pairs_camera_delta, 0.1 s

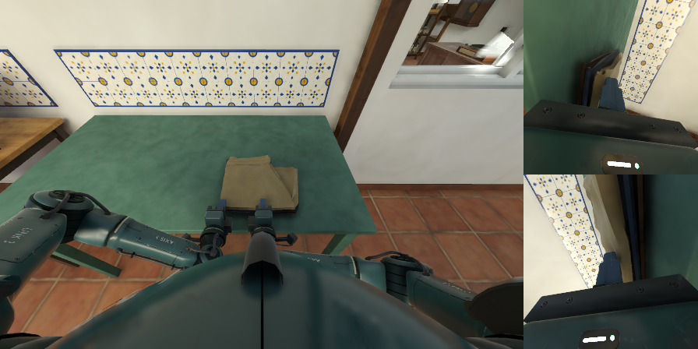R 5 97 611, -1 -54 84, -1 84 54, 0. L -133 98 608, 0 -53 85, 1 -85 -53, 0. Base. Head 0 48. Camera 1382, 0 -67 -74

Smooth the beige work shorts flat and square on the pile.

R: position x=+9 y=-14 z=-16 rotation rx=-0.2 ry=+0.0 rz=+0.1 grip=+1 | L: position x=+9 y=-14 z=-14 rotation rx=-0.1 ry=-0.1 rz=+0.0 grip=+1 | base forward=+0 left=+0 turn_left=+0.0
